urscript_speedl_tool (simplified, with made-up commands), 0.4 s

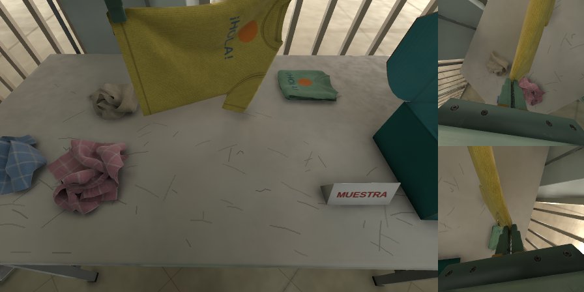R 114 111 465, -17 91 38, -41 -42 81, 4. L -148 111 336, -17 91 38, 39 41 -82, 4. Base. Head 0 52. Camera 411, 0 79 62, 100 0 0

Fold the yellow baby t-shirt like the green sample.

right: speedl(in_tool([-0.027, 0.027, 0.000, -0.27, -0.22, 0.36]), a=5)
right: rq_move(241)
left: speedl(in_tool([0.038, -0.133, 0.045, 0.27, 0.23, 0.34]), a=5)
left: rq_move(255)
set_base([0.000, 0.000, 0.000])
set_head([0.00, 0.00])
